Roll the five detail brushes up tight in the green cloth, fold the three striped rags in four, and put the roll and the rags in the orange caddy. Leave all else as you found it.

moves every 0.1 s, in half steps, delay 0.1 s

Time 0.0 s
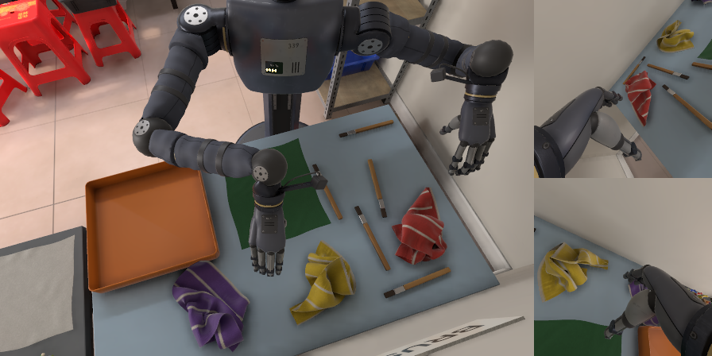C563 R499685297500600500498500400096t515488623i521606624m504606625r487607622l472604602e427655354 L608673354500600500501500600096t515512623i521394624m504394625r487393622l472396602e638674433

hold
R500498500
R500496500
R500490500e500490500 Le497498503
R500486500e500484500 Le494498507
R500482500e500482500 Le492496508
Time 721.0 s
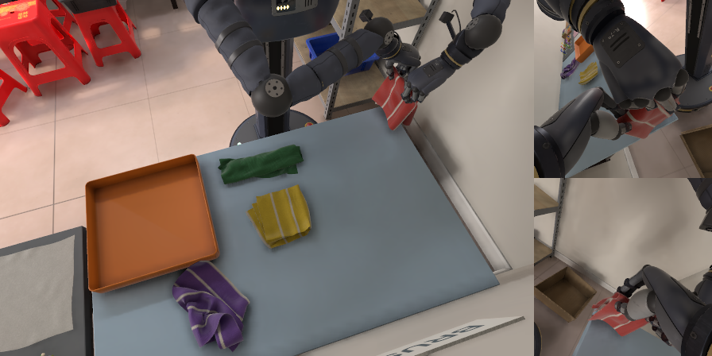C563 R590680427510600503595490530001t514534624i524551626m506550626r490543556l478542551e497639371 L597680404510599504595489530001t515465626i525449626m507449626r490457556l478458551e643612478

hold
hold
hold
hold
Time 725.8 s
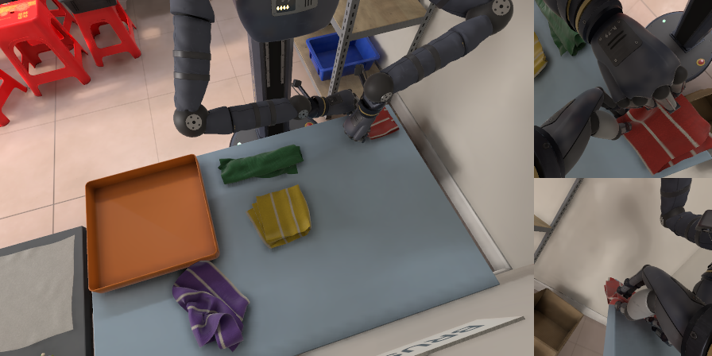C563 R561709418554582517578443525001t514535624i524551626m506551627r490543556l478542551e443668377 L569709395554582516579443525001t515465626i525449626m507449626r490457556l478458551e629632425

L500500500500500498500
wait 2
L500500500
Rt502511496i498497498m500496496r500500502l500499501 Lt501487495i498504498m499503497r500501502l500501501
Rt502502499i500508501m500506498r500498506l500499503 Lt500498498i499494500m499494499r500501504l501503503
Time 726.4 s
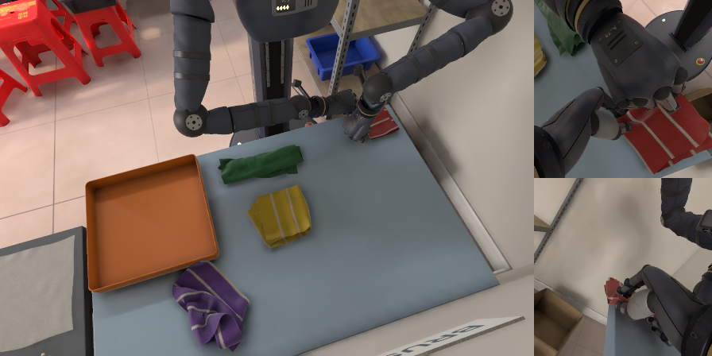C563 R561709418554582517578443525001t514535624i524551626m506551627r490543556l478542551e443668377 L569710395555582516578443525001t515465626i525449626m507449626r490457556l478458551e629632425

Rt501495500i500512501m500513499l501497506 Lt500506499i499491499m499488499r500502508l501502505
R500500500500502498500t501493501i500514501m500513500r500498508l501498507 Lt500508500i500485501m500488500l500501504
Rt500493501i500508499 Lt500508500i499490499l500500503
R500500500500500500500i500503499m500503500r500500502 Lt500503500i500495500m500497500r500500502
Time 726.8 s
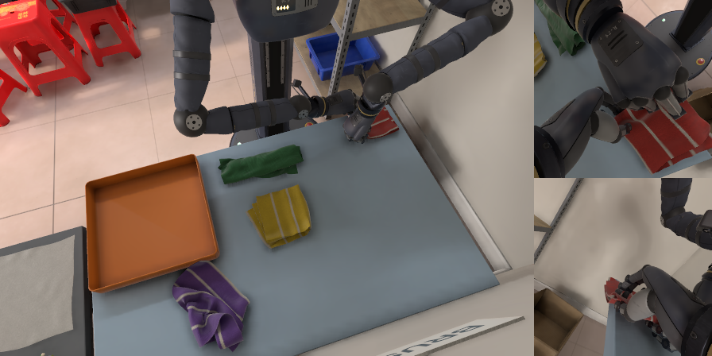C563 R562709418555582517578443524014t515532624i524562627m506561625r490540563l479539557e443668377 L569710395555582516578443525013t515468624i524440626m506438625r490459563l479461556e629632425

Rt500499500i500499499r500500501 Lr500500502l501500502
Rl500500501 Li500501500
Rr500500501 Ll500500502
L500498500
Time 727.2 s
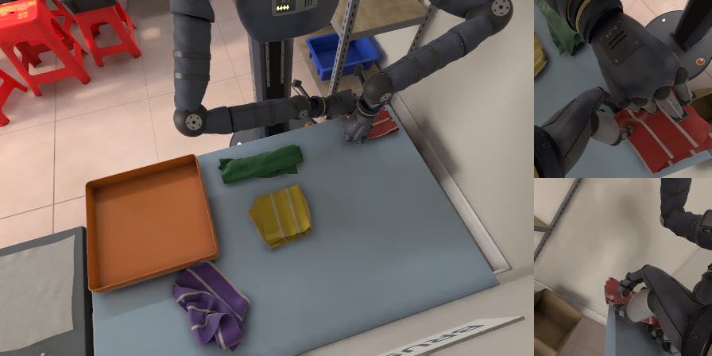C563 R562710418555582517578443524020t515529624i524564625m506565625r490540566l479539559e443668377 L569710395555582516578443525020t515471624i524435625m506435625r490460566l479461558e629632425

R500498500
L500498500
R498496500 L498498500
R496496499 L496496499
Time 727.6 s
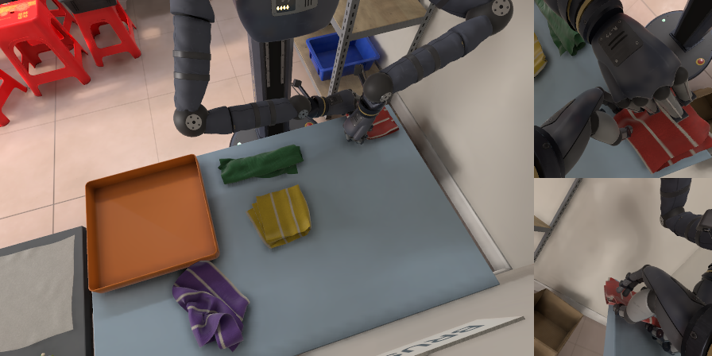C563 R562709418555582517578443524020t515529624i524564625m506565625r490540566l479539560e443668377 L569709395555582516578443524020t515471624i524436625m506435625r490460566l478461559e629632425

R493496496 L492494498
R487494495 L486494497
R479492493 L479492493
R473488492 L474488490
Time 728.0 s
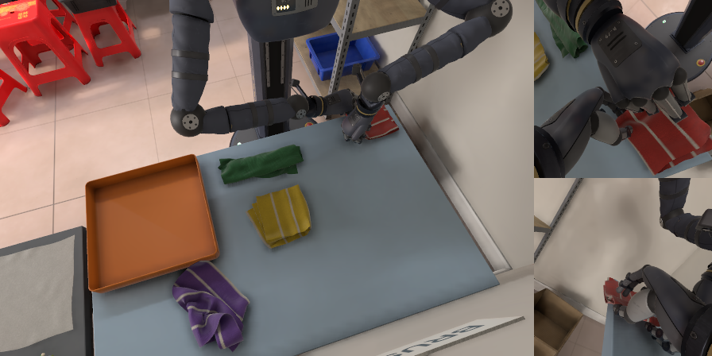C563 R559708417555582517578443524020t515529624i524564625m506565625r490540566l479539560e441667377 L567708394555582517578443525020t515471624i524436625m506435625r490460566l478461559e628632424

R470484489500500502500 L470484489500500502500
R470482489499500504500t500496500i500504500m500504500 L470482489499500504500t500504500i500495500m500496500
R474478490499500506500t500495500i500505500m500505500 L474476488498500508500t500505500m500495500
R478474489498500510500 L478472487498500510500
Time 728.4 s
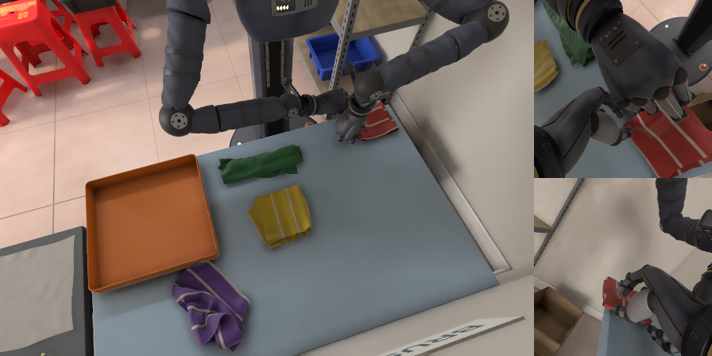C563 R553705415553583517579444525024t515527624i524566625m506566625r490540566l479539560e436663375 L560705392553583516579444525024t515472624i524434625m506434625r490460566l478461559e625632419

R484468488497500512500 L484470488497500512500
R489466487495500513500 L489468487497500514500
R493470488495500513500 L492470490497500514500
R494476490497500512500 L494474490495500511500
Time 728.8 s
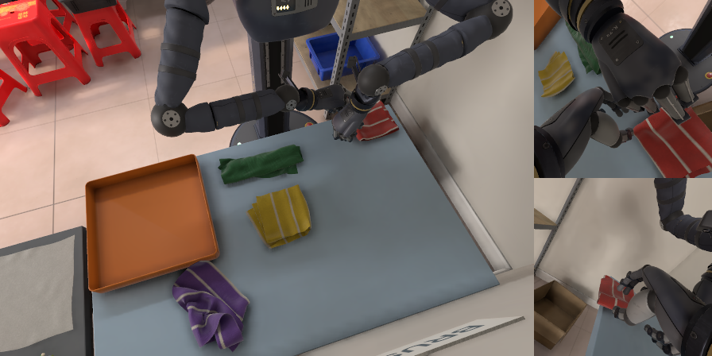C563 R549698412546588514584452526030t515524624i524569625m506570625r490540566l479539560e434657370 L556698389545588514584453526030t515476624i524431625m506431625r490460566l478461559e626630419

R495482495498500508500 L496482493496500507500
R497488497499500506500 L497488495499500506500
R499494498
L500498500
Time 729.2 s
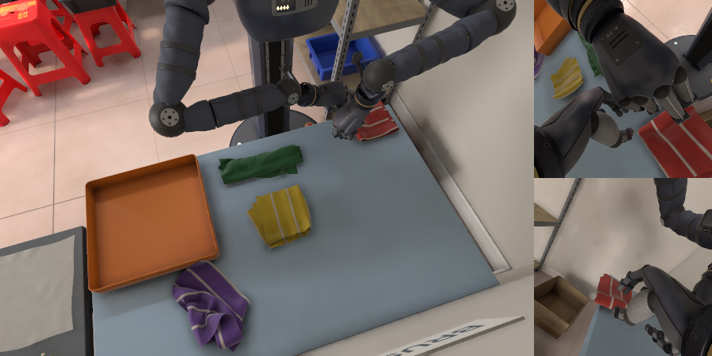C563 R548695411541590513586457526030t515524624i524569625m506570625r490540566l479539560e435652366 L555695388540591512587458527030t515476624i524431625m506431625r490460566l478461559e627628421

hold
R500498500
hold
hold
R496498493500504500500t500496500i500504500m500504500 L501498496498498501500
